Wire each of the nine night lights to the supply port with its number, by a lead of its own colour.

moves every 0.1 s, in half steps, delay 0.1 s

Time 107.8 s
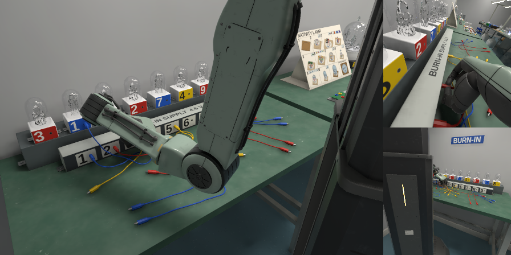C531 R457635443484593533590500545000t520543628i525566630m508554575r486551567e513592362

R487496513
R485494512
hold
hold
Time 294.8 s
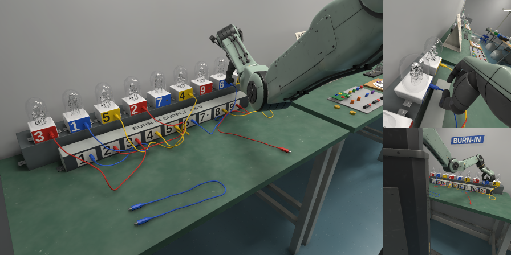C531 R549609524485596524586501551012t522535629i523579631m508552590r487548579e553570409

R476498508 B487500500
R478498508 B489500500
R484502506 B491500500
R487500506 B493500500
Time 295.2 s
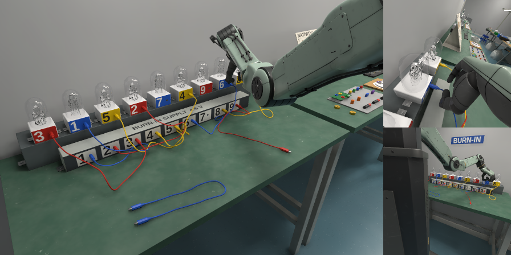C531 R550609524485596523586501551012t522535629i523579631m508552590r487548579e555567409

R490500505 B495500500
hold
R498500499
hold
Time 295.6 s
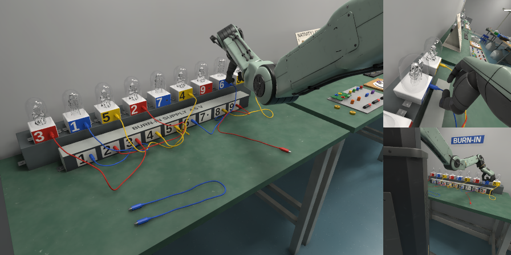C531 R550609524485596524586501552012t522535629i523579631m508552590r487548579e556565409

hold
hold
R494486484500498500500
R485474464500496500500
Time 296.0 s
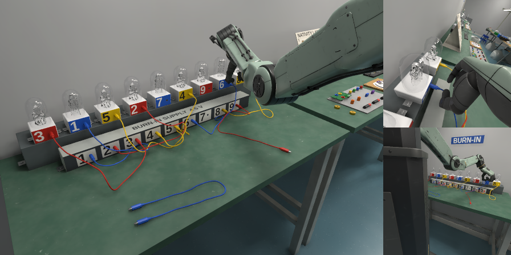C531 R549608524485596523586501552012t522535629i523579631m508552590r487548579e556566409

R475474446500490500500
R469478434500484500500
R464484427502478501500
R459492416501470503500
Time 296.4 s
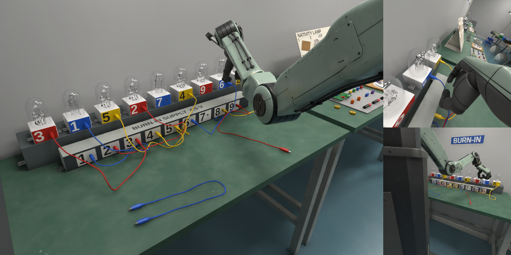C531 R543603511483596523580500560012t522535629i523579631m508552590r487548579e556574400

R455496407499464502500
R451498402500462500500
R450500401500460500500
R448502400499458502500
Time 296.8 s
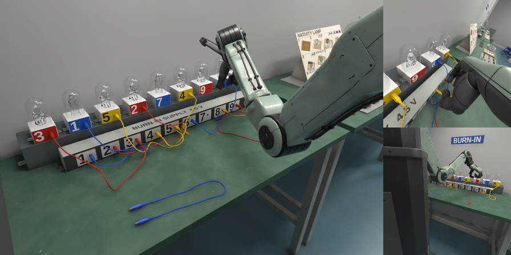C531 R533602490477595519562500579012t522535629i523579631m508552590r487548579e558587384

R448502400500458504500
R449502398500458504500
R449500398499458502500
R448500400499458502500
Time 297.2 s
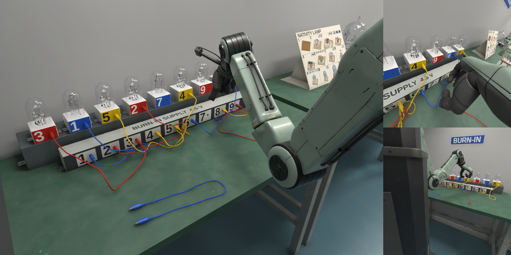C531 R522602468471595511534500594012t522535629i523579631m508552590r487548579e561595368

R448502400498458503500
R446502399498458503500
R448500400498458503500
R448500400498458503500
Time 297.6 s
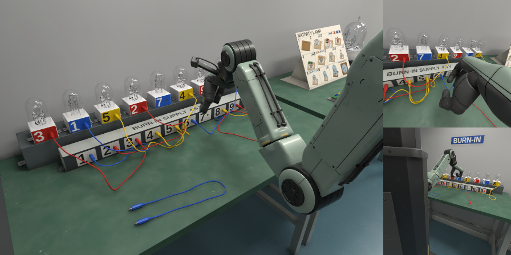C531 R510602445468595502504500600012t522535629i523579631m508552590r487548579e565600354

R446500399498458503500
R445500400498458503500
R445500400498458503500
R446502399498458503500
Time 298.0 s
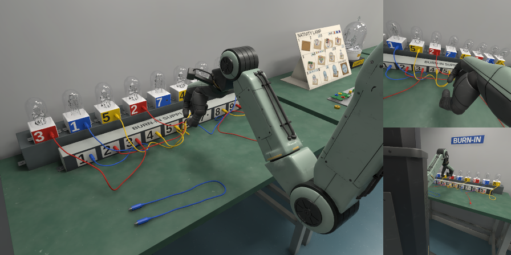C531 R497602420468594490469500595012t522535629i523579631m508552590r487548579e569602343

R446502399498458503500
R445508400496458502500
R448522404496462502500
R453552415499470502500
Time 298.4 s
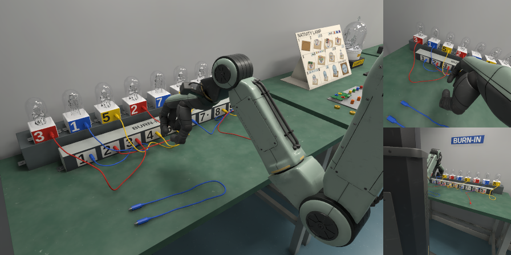C531 R487603400471594481445500583012t522535629i523579631m508552590r487548579e571602339

R462580430499478502500
R475598450498488503500
R485596469
R491576480499500502500
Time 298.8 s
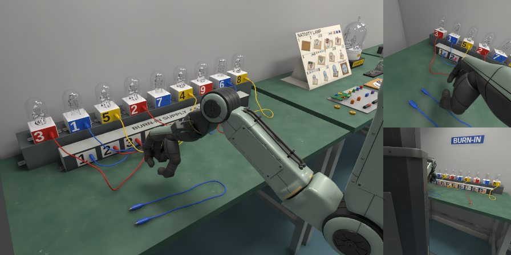C531 R479623386473593477434500575012t522535629i523579631m508552590r487548579e581602330

R495550490
R498524496
hold
hold
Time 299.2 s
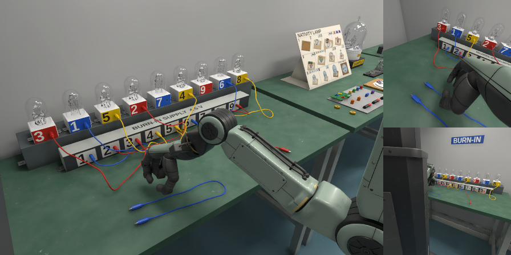C531 R479630384473593476434500575012t522535629i523579631m508552590r487548579e583602328

R500500500
hold
R495502497500502500500
R484508487500510500500
R475516477500518500500
R464524467500524500500
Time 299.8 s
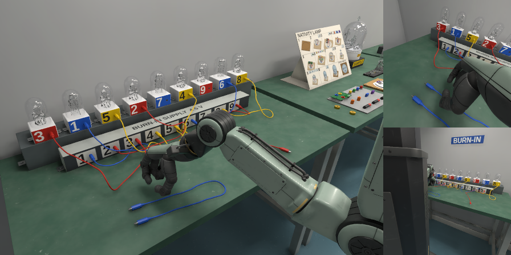C531 R477631383472593477437500578012t522535629i523579631m508552590r487548579e584602328

R461530465500528500500
R470532473500522500500
R482532484500514500500
R493528493
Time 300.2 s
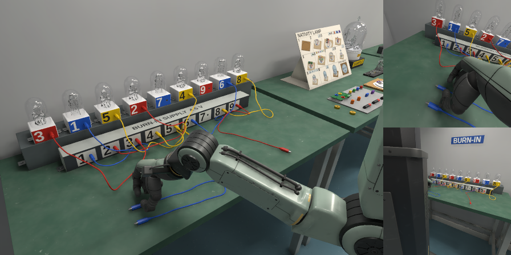C531 R469637377469593483452500588012t522535629i523579631m508552590r487548579e584602330

R498520499
R503514499i500499500
Rt499503500i500496500
Ri501495500
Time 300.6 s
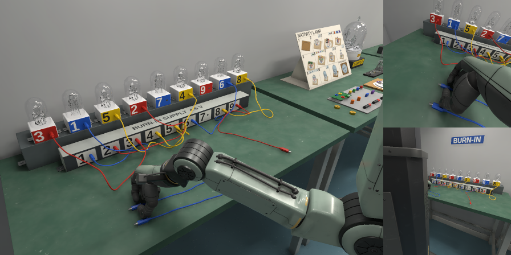C531 R468640376468593483455501589010t523536628i523578631m508552590r487548579e583602330

Rt499503501i501495500
Ri501495500
Ri500495500
Rt499501500i500495500
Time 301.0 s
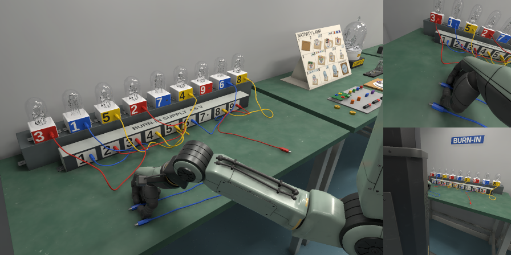C531 R468641376468593483455500589003t523540629i524572631m508552590r487548579e584602330

Rt499502500i500495500
Rt499503500i500499500
Rt500503498i501496497m500500499
Rt501511494i502489493m500500497r500501497
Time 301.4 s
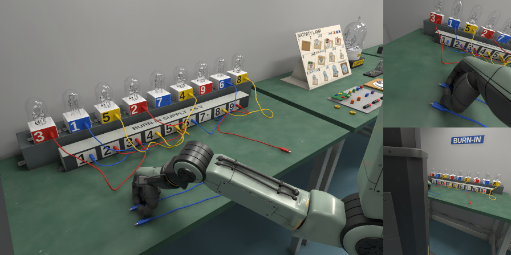C531 R468641376468593484455500589000t522541629i524568631m508552590r487548579e584602330

Rt502517491i504483489m500500496r500500496
Rt502515493i503485492m500500496
Rt502514494i503486493m500500496r500500497
Rt501513494i502488493m500500496r500500497
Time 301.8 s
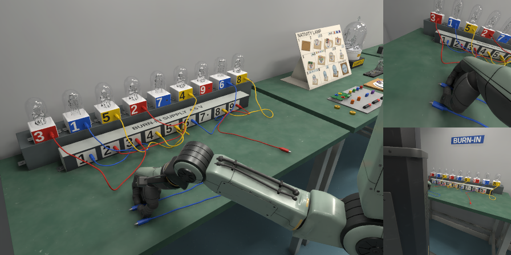C531 R468641376468593484454500589000t523543627i525566630m508552586r487548576e584602330

Rt502514493i503486492m500500496r500500497
Rt502516492i503485491m500500496r500501497
Rt502519490i504483489m500500496r500501497
R500490500m500500496r500501497
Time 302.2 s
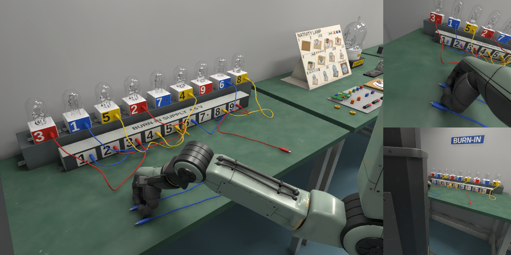C531 R468641376468593484454500589000t523543628i525566630m508552580r487549571e584602330

R500472500m500501497r500501497
R501452503t502516492i503485491
R503442507t501511494i502489493m500501498r500501498
R509432515t501508496i501492496m500501498r500501498
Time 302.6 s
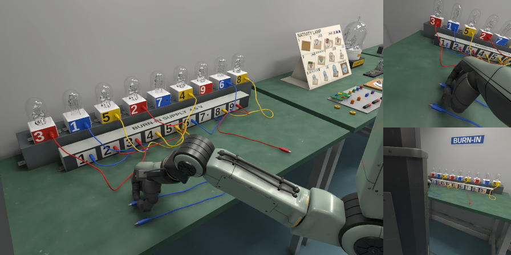C531 R469634376468593484455500589000t523543628i525566630m508553576r487550568e582602331

R518422528500502500500m500501499r500502499
R528426545498510499500t501510495i502490495
R539438561499520497500t502512494i503488493m500500501
R549454572501528498500t502514493i503486492
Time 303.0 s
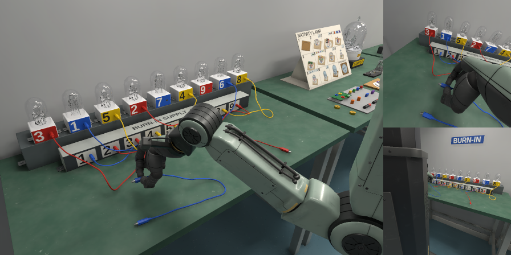C531 R474618384467593485459500591000t522543628i525566631m508554575r487552567e578603332

R553466580501536498500t502516491i501484490
R556476584499540497500t503519489i501483489
R556482586500542496500
R556484586502542497500
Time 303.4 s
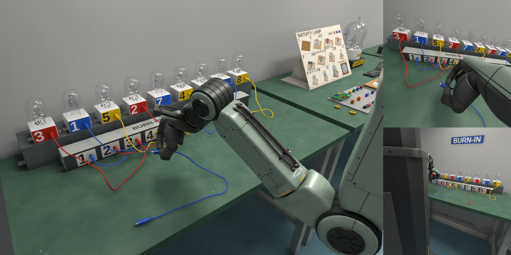C531 R485611402465594494485501599000t522543628i525566630m508554575r487552567e574603335

R556488586502542497500
R554490585502542497500
R556494584500542496500
R556500584499542497500
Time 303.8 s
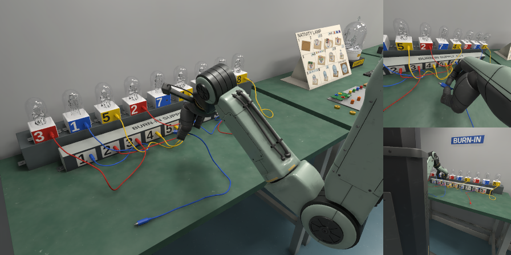C531 R496608419466594504513501599000t523543628i525566630m508554575r487552567e570602338

R553506584501540498500
R553508584502540497500
R552510581500540496500
R551514580499540497500
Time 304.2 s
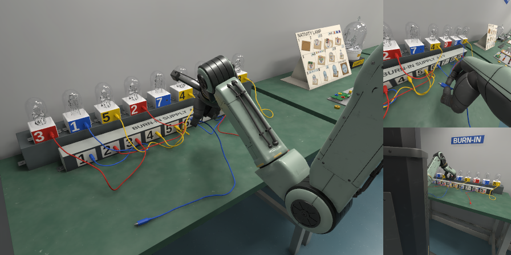C531 R509609438470595513542501591000t523543628i525566630m508554575r487552567e565601346

R551518580499540497500
R551522580500540496500
R551522580502538497500
R550532578501534498500
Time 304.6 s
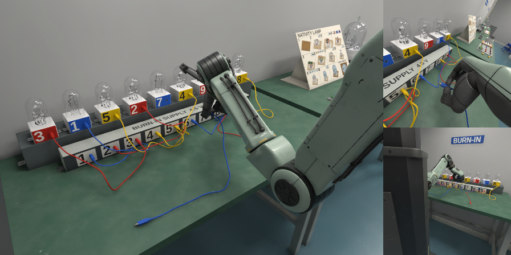C531 R520613455477595519567501574000t523543628i525566630m508554575r487552567e560598356

R548544574499530497500
R535558568501520498500
R519570560
R500564552501502498500
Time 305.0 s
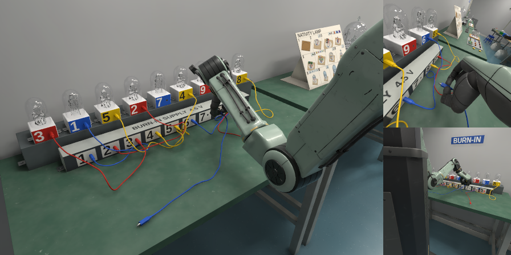C531 R530622472482596523581501559000t523543628i525566630m508554575r487552567e558595366

R481546547
R474532540
R476524534
R483512522502500501500
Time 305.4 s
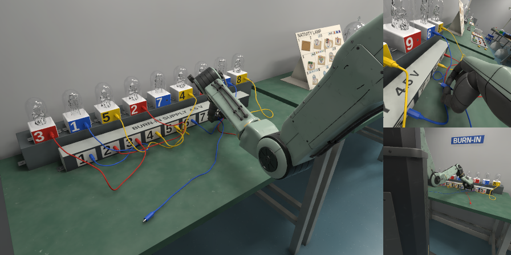C531 R528633482483596523582500558000t523543628i525566630m508554575r487552567e555592373

hold
Rt502516491i503485490
Rt502512494i502489493m500500499r500500499
Rt501507497i501493496
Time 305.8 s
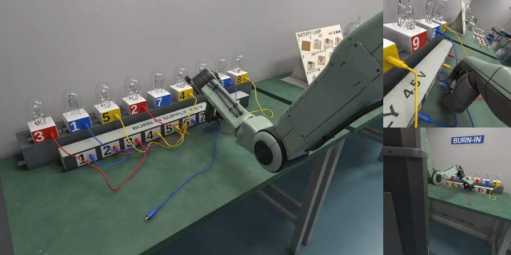C531 R525634485482596524582500558000t523543628i525566631m508554575r487552567e554590375

hold
Rt501508496r500500501
R497500505498500499500m500500501
R491502513498500496500
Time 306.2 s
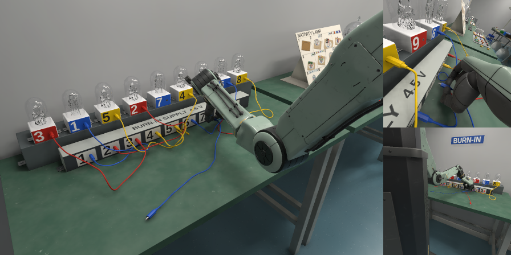C531 R525634485483596524582500558000t523543628i525566631m508554574r487552567e553590376

R489500517
R490500512498502499500
R492500509500504500500
R492500509500506500500
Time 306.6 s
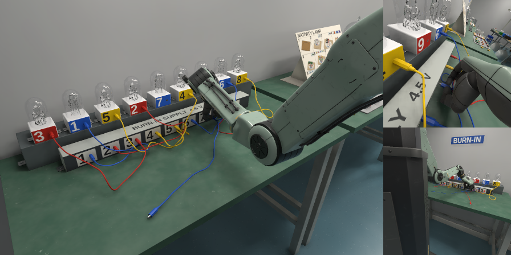C531 R523635488484596523582500557000t523543628i525566631m508554575r487552567e551588379

R493498507t502509496i502491495
Rt503511494i502489493
Rt504513493i503487492
Rt504515492i503485491
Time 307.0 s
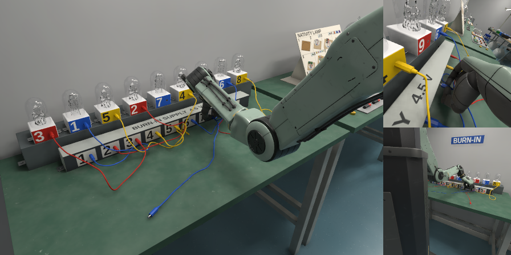C531 R523635489485596523584500555000t522543628i525566631m508554575r487552567e550587381

Rt504518490i504483489
Rt504522487i504480486
Ri504479486
R495500508500502500500t505523487i505478485
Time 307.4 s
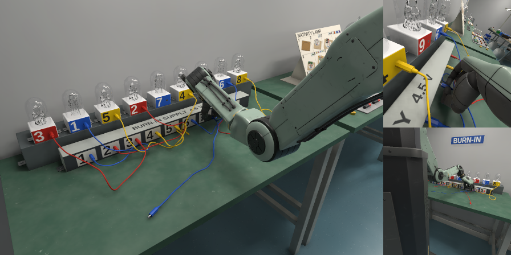C531 R523635489485596523583500555000t522543628i525566630m508554575r487552567e550587380

R492500512
R489500514
R487500516498502499500
R485498519
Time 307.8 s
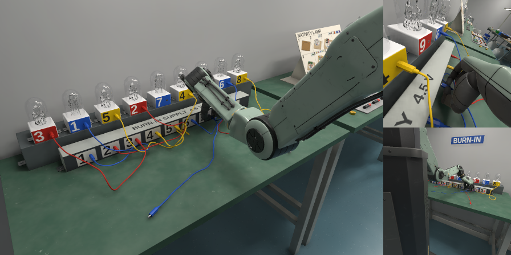C531 R522635489486596523584500554000t522543628i525566631m508554575r487552567e549586382

R484498521t504523487
R487498516500500500500
R487496513
R487496513500500500500
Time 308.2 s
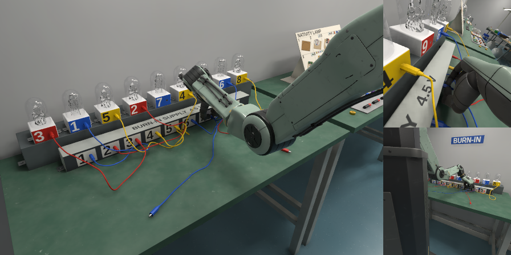C531 R522635490486597522585500553000t520543628i525566631m508554575r487552567e548584384

hold
hold
R495498508
R498500503500500500500t505517491i504482489
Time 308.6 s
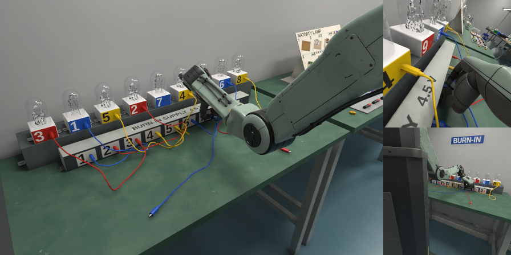C531 R521635491487597522585500553000t519544628i525566631m508554575r487552567e548584384

R499500502t501506497i501494497
Rt499500500i500501500
Rt500499500
Rt500499500
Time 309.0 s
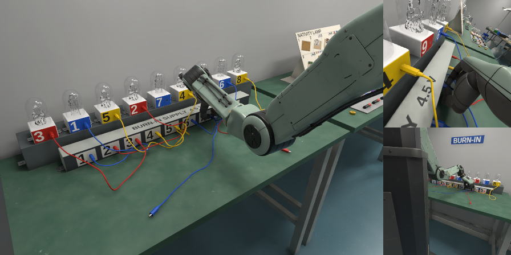C531 R522634490486596523585500553000t519543628i525567631m508554575r487552567e548584383

Ri500501500
Rt501497500i500503500
R500502500t501492501i499509499m500499504r500498503
Rt502489502i498512499m500498508r500498506
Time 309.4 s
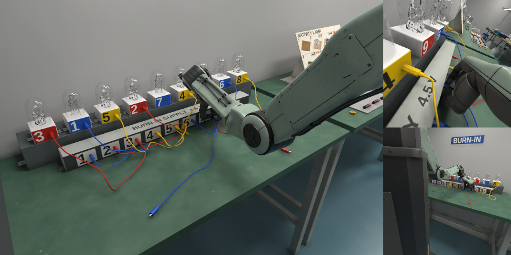C531 R521635491486597522585500553003t520540628i524570631m508554576r487552567e548584384

Rt502494500i499507499m500498509r500499506
R501498498t502500500i500502500m500500507r500499507
R504488493i500499500m500500506r500499506
R510480485r500498505
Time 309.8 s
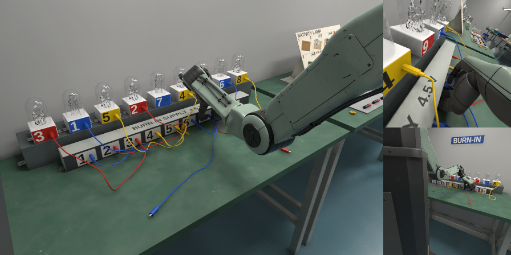C531 R521635491486597522585500553014t522533629i523579630m508552585r487550574e548584384

R518476476
R522478469
R520482473
R516490479
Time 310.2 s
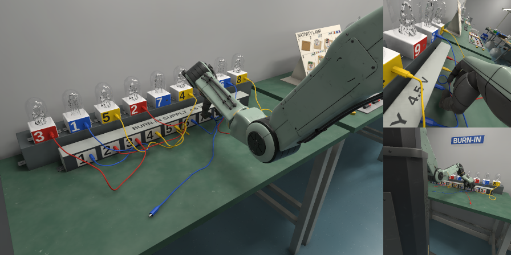C531 R525630486486596522585500553012t522534629i523579630m508552589r487548579e551588379

R509496489
Rm500501501
hold
hold
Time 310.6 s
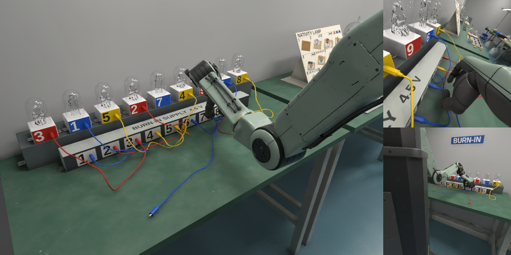C531 R527628483486597522585500553012t522534629i523579630m508552589r487548579e552589376

R497480491
R493458481
R486436467500494500500
R479424451500484500500
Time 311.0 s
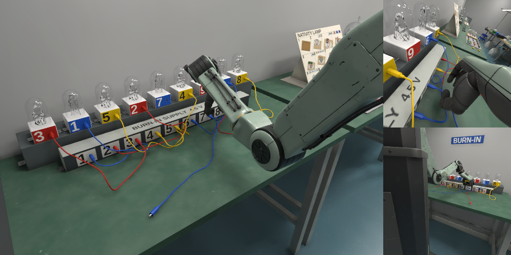C531 R526622480486597522585500553012t522535629i523579630m508553590r487548579e552590376

R476432434502470501500
R471448424502458501500
R467462414502446501500
R464472408501436503500
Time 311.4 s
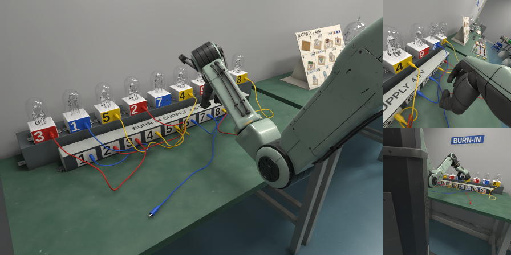C531 R520608465480596520568499573012t522534629i523579630m508553590r487548579e554594367

R463478402500432504500
R463482402500432504500
R460488403500430504500
R459496405500430504500
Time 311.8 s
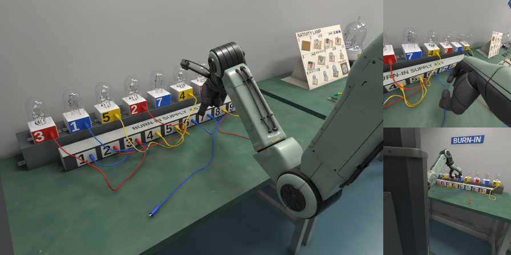C531 R511603443471595508524499597012t522534629i523579630m508553590r487548579e563600352

R460502407500432504500
R462506408498434503500
R463510410497434505500
R462514411497436505500
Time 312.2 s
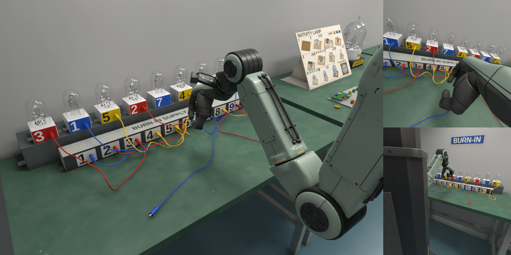C531 R503604422470595492473499596012t522534629i523579630m508553590r487548579e570602342

R461520413497436505500
R459522412495436504500
R461534413495440504500
R461552413495446504500
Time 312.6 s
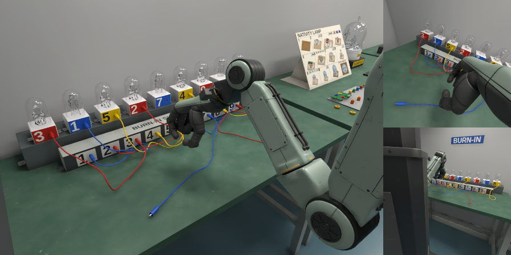C531 R494608402475594477432500573012t522534629i523579630m508553590r487548579e574602337

R466570423496460502500
R474584440496476502500
R483578460498488503500
R490560475
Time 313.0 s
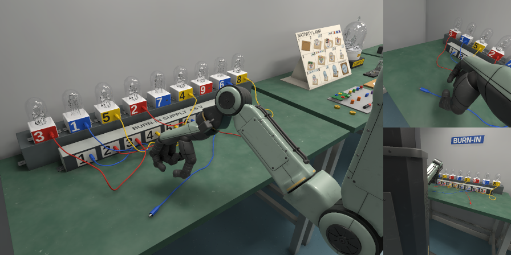C531 R488625386481593470415500552012t522534629i523579630m508553590r487548579e579602330

R494536487
R498514496
hold
hold
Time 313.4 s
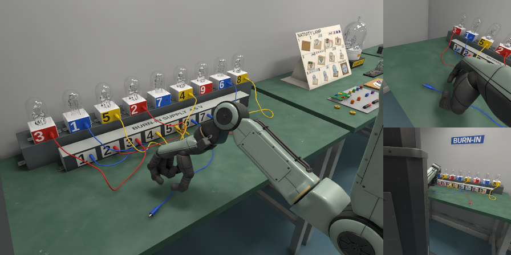C531 R487630384481593469415499552012t522534629i523579630m508553590r487548579e581602328

R499502497
R493508486
R484516473501502498500
R477522461
R473528457
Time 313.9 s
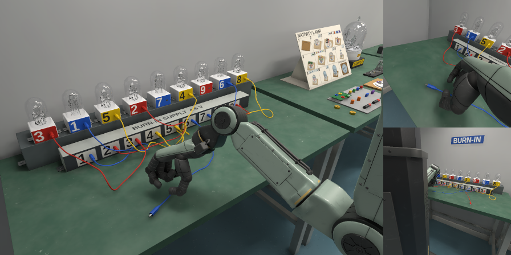C531 R484633380481594470415500553012t522534629i523579630m508553590r487548579e583602326

R478532464
R486532477500502500500
R495528490
R499522497
